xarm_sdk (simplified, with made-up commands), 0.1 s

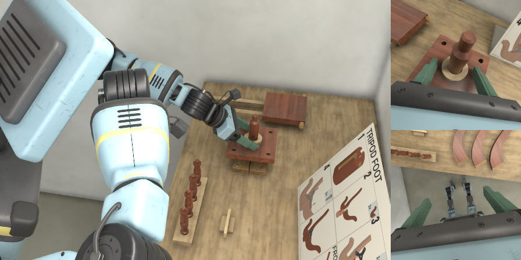R 363 -39 359, 0 0 -100, 0 -100 0, 110. L 704 339 94, 78 -7 -63, -9 -100 0, 72. Base. Camera 371 -685 1018, 12 76 -64, 99 -16 0
right.set_servo_cartesian([363.2, -38.8, 359.0, -180.0, -0.1, 0.0])
right.set_gripper_position(850)
left.set_servo_cartesian([703.8, 339.0, 93.6, -179.7, -51.3, -5.4])
left.set_gripper_position(559)
base.move(0.0, 0.0, 0.0)

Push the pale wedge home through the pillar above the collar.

right.set_servo_cartesian([363.3, -38.8, 359.1, -180.0, -0.1, 0.0])
left.set_servo_cartesian([704.9, 339.9, 94.5, -179.8, -51.2, -5.4])
